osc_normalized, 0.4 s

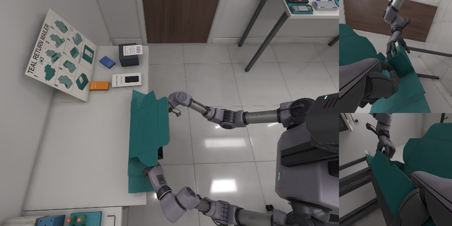R 697 -18 783, 56 59 -58, -6 73 68, 96, tips 16 -8 123, 26 105 124, 5 106 125, -16 107 122, -39 101 104. L 628 196 817, 74 -2 -68, -26 92 -30, 0, tips 33 -78 94, 26 -110 121, 5 -40 64, -11 -37 59, -27 -36 55. Base. Camera 528 241 1667, 9 -39 -91, -95 -30 3

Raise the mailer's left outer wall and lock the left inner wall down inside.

[0.000, 0.000, 0.000, 0.000, 0.000, 0.000, -0.76, 0.000, 0.000, 0.000, 0.000, 0.000, 0.000, 0.000, 0.000, 0.000, 0.000, 0.000, 0.000, 0.000, 0.000, 0.000, -0.104, 0.241, -0.022, -0.235, -0.111, 0.117, 1.00, 0.000, 0.000, 0.000, 0.000, 0.000, 0.000, 0.000, 0.000, 0.000, 0.000, 0.000, 0.000, 0.000, 0.000, 0.000, 0.000, 0.000, 0.000]
